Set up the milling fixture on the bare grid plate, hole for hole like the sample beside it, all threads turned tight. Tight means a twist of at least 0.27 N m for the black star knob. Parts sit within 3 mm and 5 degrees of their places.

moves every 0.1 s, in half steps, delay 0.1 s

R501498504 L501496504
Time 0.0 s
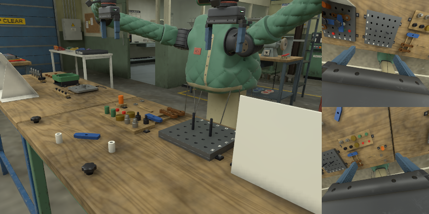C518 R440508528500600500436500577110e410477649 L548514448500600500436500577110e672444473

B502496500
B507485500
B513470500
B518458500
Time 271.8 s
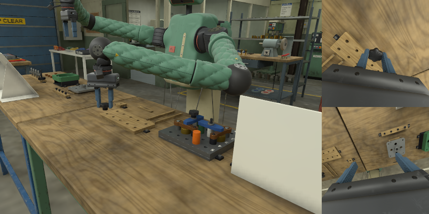C518 R376507582500600500436500577110e370483705 L449569467500600500400500507036e576539466

L612482469500462500500e596488497
L610480470501464498500
L612480471501462498500
L610482470500462500500
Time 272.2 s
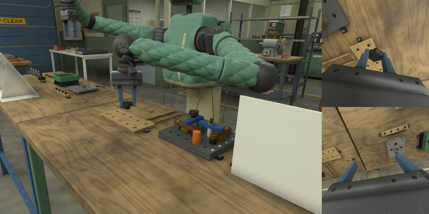C518 R376507582500600500436500577110e370483705 L472566461500600500402500481036e599535466

L610480470500464500500
L610480470501464498500
L609480472501464498500
L609480472500462500500
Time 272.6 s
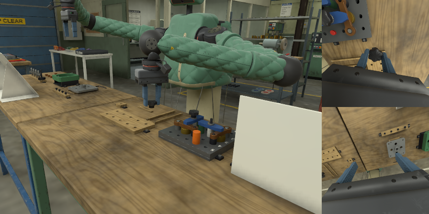C518 R376507582500600500436500577110e370483705 L494563455500600500410500456036e621529471

L612480471500462500500
L611478473500464500500
L609480472500464500500
L609482472500462500500
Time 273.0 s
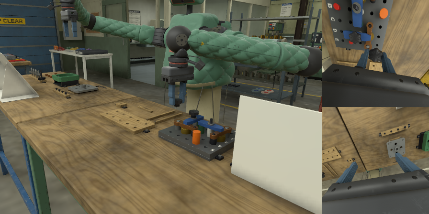C518 R376507582500600500436500577110e370483705 L518559449500600500425500434036e643519479

L603494472500464500500
L596506475500468500500
L573528483501476498500
L544542491501486498500
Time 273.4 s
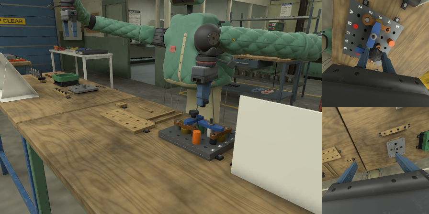C518 R376507582500600500436500577110e370483705 L538560444499600500444500417036e659509488

L519542497500494500500
L508530500
L501514502
hold
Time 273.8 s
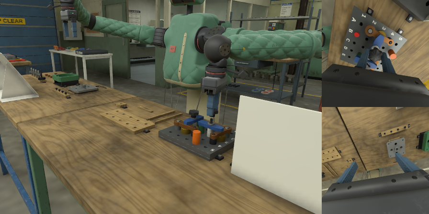C518 R376508582500600500436500577110e370483705 L542568443500600501447500415036e661508490

hold
hold
hold
hold
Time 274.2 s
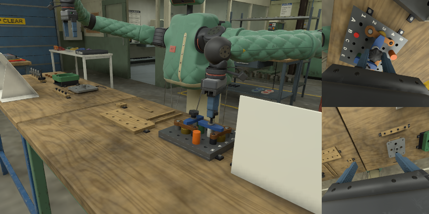C518 R376507582500600500436500577110e370483705 L542568443500600500447500415036e661508490

L499500504
L499504504
L501508504
L501508502
L501508502
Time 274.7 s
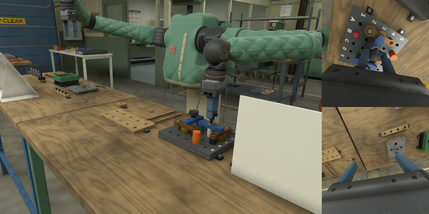C518 R376507582500600500436500577110e370483705 L542570443500600500447500415036e660509489

L501508502
L501508502
hold
hold
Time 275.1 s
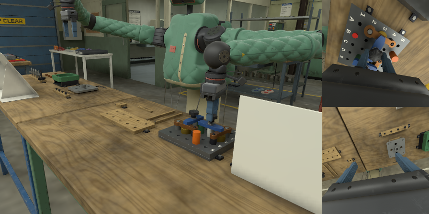C518 R376507582500600500436500577110e370483705 L542572443500600501447500415036e660509489

hold
L501500502498520499500
L501500502498546499500
L501500502500578500500
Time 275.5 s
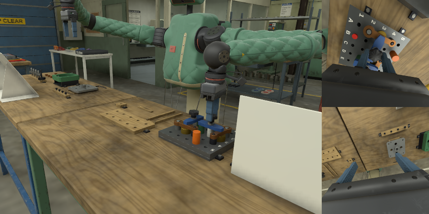C518 R376507582500600500436500577110e370483705 L542572443500600500435500424036e660509489

L501500502500600500500
L501500502498612499500
L501500502498614499500
L501500502500614500500
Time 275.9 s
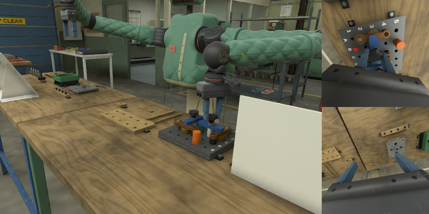C518 R376507582500600500436500577110e370483705 L542572443500600500401500487036e660509489

L501500502500614500500
L501500502500616500500
L503500503500614500500
L503500503500614500500
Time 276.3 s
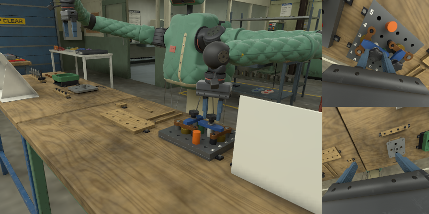C518 R376507582500600500436500577110e370483705 L542572443500600500422500562036e660509489

L504500501500614500500
L502500501500614500500
L502500501500614500500
L502500501500614500500
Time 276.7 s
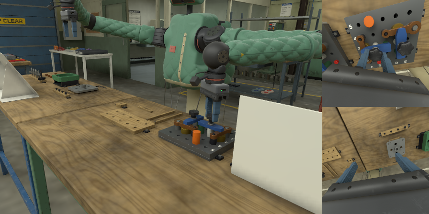C518 R376507582500600500436500577110e370483705 L542572443501600500490500600036e660509489

L502500501500612500500
L502500501500616500500
L502500501500616500500
L502500501500614500500
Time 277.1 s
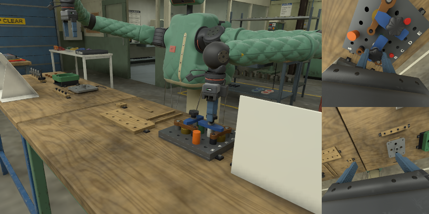C518 R376507582500600500436500577110e370483705 L542572443500600500563500577036e660509489

L502500501500616500500
L502500501500614500500
L502500501500614500500
L502500501500612500500
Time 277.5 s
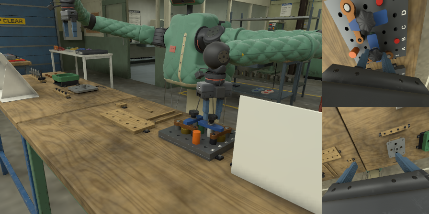C518 R376507582500600500436500577110e370483705 L542572443500600500600500508036e660509489

L502500501500614500500
L502500501500614500500
L502500501500612500511
L502500501500592500500
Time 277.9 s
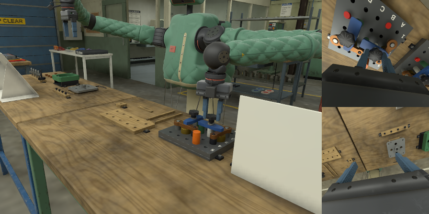C518 R376507582500600500436500577110e370483705 L542572443500600500576500435036e660509489

L502500501500564500500
L502500501500514500500
L502500501500466500500
L501500502500424500500
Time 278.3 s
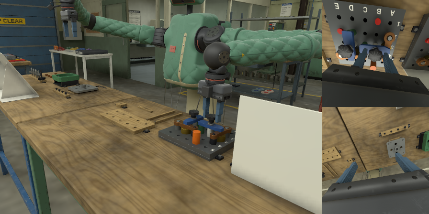C518 R376507582500600500436500577110e370483705 L542573442500600500565500424047e660509489

L501496504498398499500
L501494504498386499500
L501494504500386500500
L501496504500382500500
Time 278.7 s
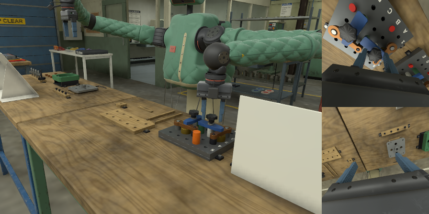C518 R376507582500600500436500577110e370483705 L542573443500600500599500490047e660508489

L499496502500384500500
L499496502500384500500
L501496502500382500500
L501498504500384500500
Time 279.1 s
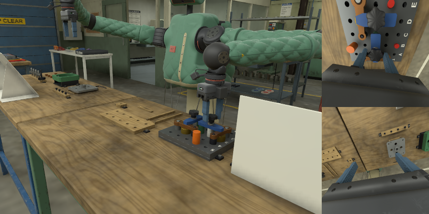C518 R376507582500600500436500577110e370483705 L542573443500600500575500567047e660508489

L501498504500384500500
L501496502500382500500
L501496502500382500500
L499496502500382500500
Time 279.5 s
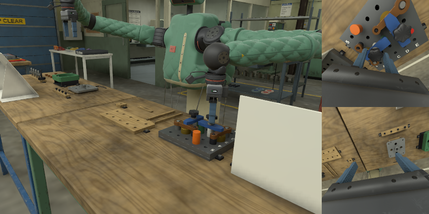C518 R376507582500600500436500577110e370483705 L542573443500600500502500600047e660508489

L499496502500382500500
L501496502500384500500
L501496502500382500500
L501496504500382500500
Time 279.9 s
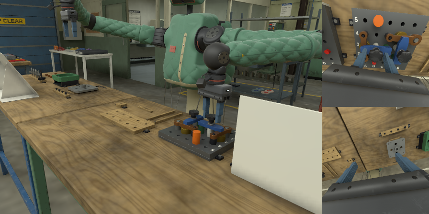C518 R376507582500600500436500577110e370483705 L542573443500600500428500569047e660508489

L501496504500382500500
L501496502500384500500
L499496502500384500500
L499496502500382500500
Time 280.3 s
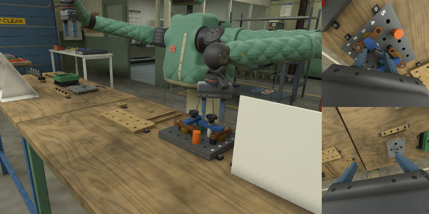C518 R376507582500600500436500577110e370483705 L542573443500600501400500493047e660508489

L501496502500382500500
L501496502500384500500
L501496504500384500500
L501498504498384499500
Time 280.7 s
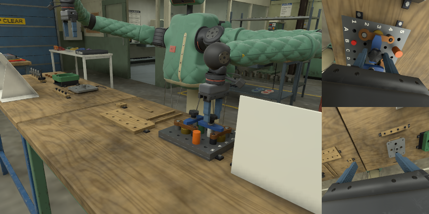C518 R376507582500600500436500577110e370483705 L542573443500600501438500422047e660508489

L501498502498388499500
L501496502500406500500
L499496502500430500500
L499496502500462500500
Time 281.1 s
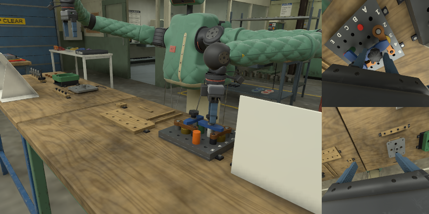C518 R376507582500600500436500577110e370483705 L542573443500600500500500400047e660508489

hold
hold
L501496504
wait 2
L501496502
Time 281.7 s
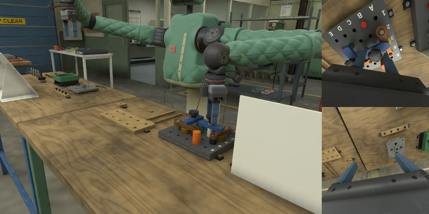C518 R376507582500600500436500577110e370483705 L542573443500600500506500400047e660508489

L503496503
hold
hold
hold
L499496504500522500460
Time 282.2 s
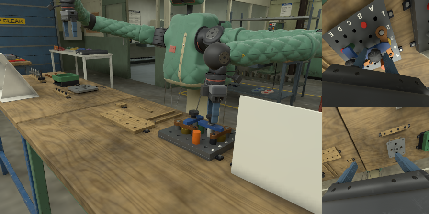C518 R376507582500600500436500577110e370483705 L542573443500600500506500400047e660508489

L499496504500550500460
L501496502500580500460
L501496502500602500490
L501496502500616500490
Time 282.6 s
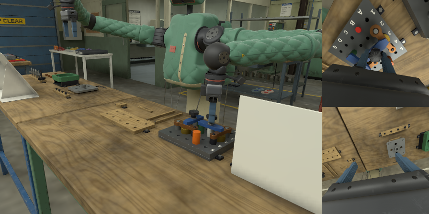C518 R376507582500600500436500577110e370483705 L542573443500600501457501410036e660508489

L501496502499620502490
L501496504499618502500
L503496505500616500500
L503496505500618500500
